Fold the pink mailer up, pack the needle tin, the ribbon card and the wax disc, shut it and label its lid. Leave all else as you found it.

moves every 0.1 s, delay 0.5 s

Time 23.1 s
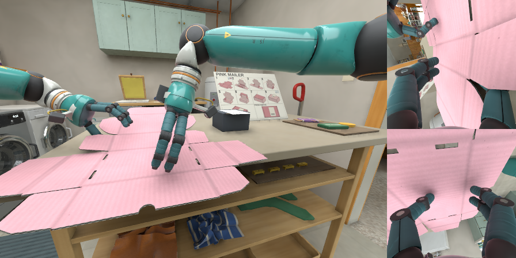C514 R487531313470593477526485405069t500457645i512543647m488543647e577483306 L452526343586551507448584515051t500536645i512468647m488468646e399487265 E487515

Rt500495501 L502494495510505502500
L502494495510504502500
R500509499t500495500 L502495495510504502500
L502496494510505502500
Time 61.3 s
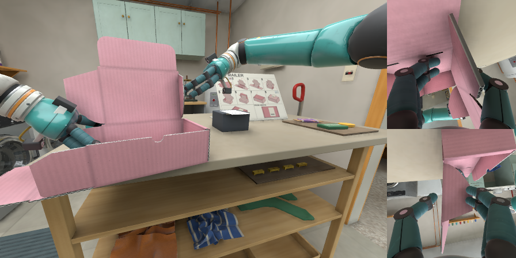C514 R495499348424553462541493409050t500466646i512533647m488533647e578479307 L455530327561563549462469587046t500533645i512471645m488469647e376482239 E487515

R490502501t500505500i500495500
R492502501t500505500i500495500
R494502500t500505500i500495500
R495501501t500505500i500499500
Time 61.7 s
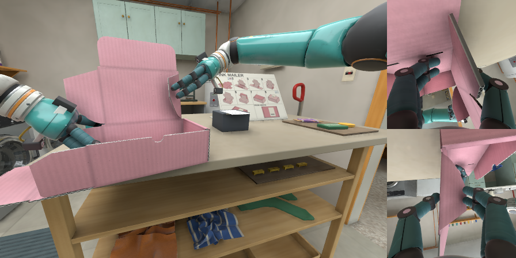C514 R489499346424553462541494409040t500472646i512528647m488529647e575480307 L455530327561563549462469587046t500533645i512471645m488469647e376482239 E487515

R496501501t500501500
R496502501t500508497i500494498m500494499
R497502501t500514494i500488496m500488497
Rt500518492i500484495m500484496 Lt500500499
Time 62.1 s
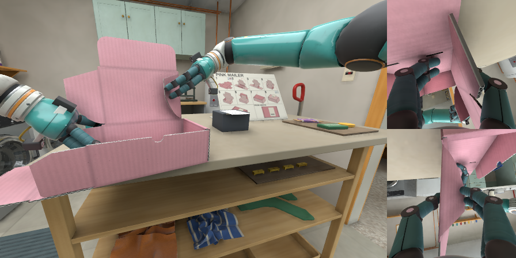C514 R486500345424553462541494409032t500478646i512522647m488532647e574480308 L455530327561563549462469587046t500533646i512471645m488469647e376482239 E487515

R498501501
Rt500513495i500487496m500490498
Rt500511496i500489496m500493499 L495525496498501503500
Rt500505499i500493498m500499500
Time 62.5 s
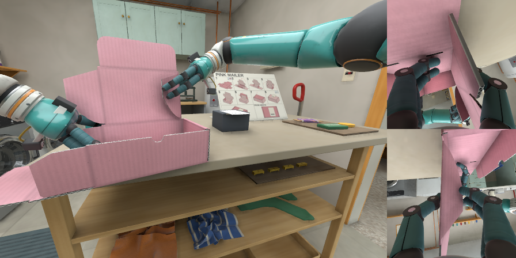C514 R485500345424553462540494409023t500483644i512520646m488527646e573480308 L455530327561563549462469587046t500533646i512471645m488469647e376482239 E487515

Rt500506499i500491498m500498500
R499501503t500507498m500497499
Ri500490497m500496499
Rt500508497i500489496m500495499
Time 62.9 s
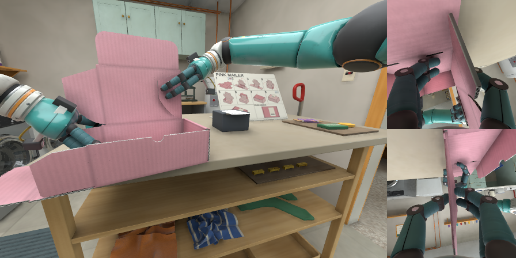C514 R484500345424553462540493409005t500492641i512512644m488515643e573480308 L455530327561563548462469587046t500533645i512471645m488469647e376482239 E487515

Rt500509497i500488496m500494499
R500502501t500505498i500494498m500497499
R502501501t500500499i500501500m500501500
R506501501t500499500i500502500m500502500
